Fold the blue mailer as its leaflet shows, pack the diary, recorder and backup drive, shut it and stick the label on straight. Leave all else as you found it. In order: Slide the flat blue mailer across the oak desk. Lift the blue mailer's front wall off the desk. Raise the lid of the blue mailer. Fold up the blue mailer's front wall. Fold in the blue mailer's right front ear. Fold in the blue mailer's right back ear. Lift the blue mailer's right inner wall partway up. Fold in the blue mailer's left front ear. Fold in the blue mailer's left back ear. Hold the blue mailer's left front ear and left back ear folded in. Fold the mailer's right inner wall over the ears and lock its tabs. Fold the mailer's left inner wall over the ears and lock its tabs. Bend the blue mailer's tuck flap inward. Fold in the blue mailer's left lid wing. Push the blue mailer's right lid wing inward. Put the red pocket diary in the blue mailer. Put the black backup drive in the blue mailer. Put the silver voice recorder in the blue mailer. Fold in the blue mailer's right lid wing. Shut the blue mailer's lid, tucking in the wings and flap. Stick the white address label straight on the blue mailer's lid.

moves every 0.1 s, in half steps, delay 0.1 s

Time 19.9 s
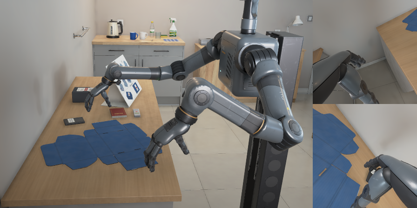C520 R429655657505599510408508463096t517487622i529606623m506607625r482607621e536604672 L511624464515597518594481528096t517513622i529394623m506393625r482393621e607608481

L426612617495504492500e447556556
L428596632494508494500e446550558
L431580646492512497500e446542560
L436562652489516502500e451536561
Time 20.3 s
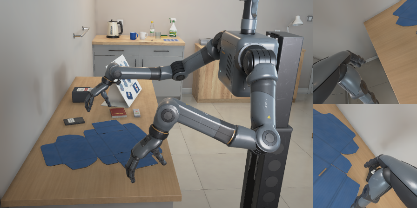C520 R429655657505599510408508463096t517487622i529606623m506607625r482607621e536605672 L496647489522597514594475525096t517513622i529394623m506393625r482393621e595620492

L440544657488518507500e452530562
L450528654488518507500e454524559
L460514646489518510500e461516553
L467506634490518512500e467512547
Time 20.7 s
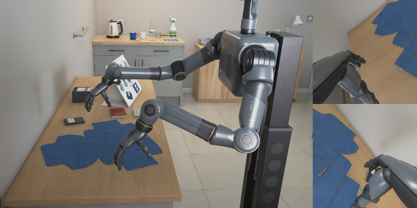C520 R429655657505599510408508463096t517487622i529606623m506607625r482607621e536604672 L485655518520598504597479516096t517513622i529394623m506393625r482393621e584627505

L478498614492518512500e474510540
L484494594495514511500
R500498500 L489492572496510509500
L494494546497508505500
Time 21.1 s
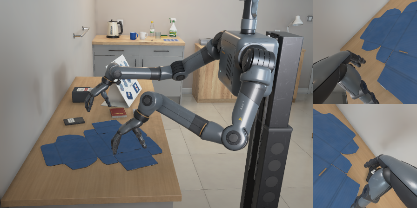C520 R429655657505599510408508463096t517487622i529606623m506607625r482607621e536605672 L478655545511599494599489504096t517513622i529394623m506393625r482393621e578629514

L497496522
hold
hold
hold
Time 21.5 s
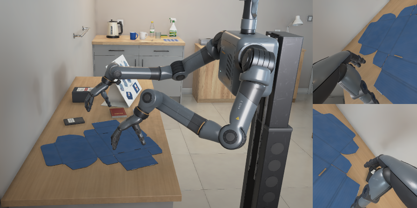C520 R429655657505599510408508463096t517487622i529606623m506607625r482607621e536604672 L478655550509599493600491502096t517513622i529394623m506393625r482393621e576629517

hold
R503516499 L503516502
R507534500499500497500 L506534502
R511556498 L509556504501500503500
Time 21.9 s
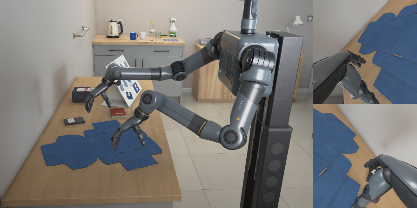C520 R429657657505599510408509463096t517487622i529606623m506607625r482607621e536605672 L478657550509599493600491502096t517513622i529394623m506393625r482393621e576629517

R512570496 L511570505
R514568497 L509570504
R510556499 L507558504
R504544501 L502542504
